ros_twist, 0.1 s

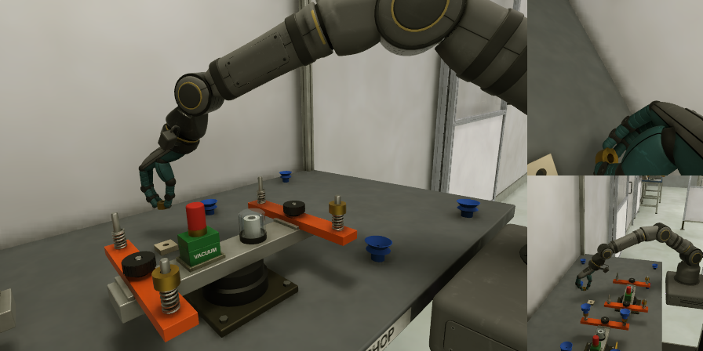R 599 320 78, 0 0 -100, 91 42 0, 14, tips 13 25 104, 18 51 105, 3 53 105. Base. Camera 58 506 247, 76 -61 -23, -63 -77 -6

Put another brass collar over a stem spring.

twist: {linear: {x: -0.170, y: 0.127, z: 0.097}, angular: {x: 0.00, y: 0.03, z: 0.46}}
gripper: {position: 0.000}
thumb: {thumb_x: 0.000, thumb_y: 0.000, thumb_z: 0.000}
index: {index_x: 0.000, index_y: 0.000, index_z: 0.000}
middle: {middle_x: 0.000, middle_y: 0.000, middle_z: 0.000}
cmd_vel: {linear: {x: 0.000, y: 0.000}, angular: {z: 0.00}}
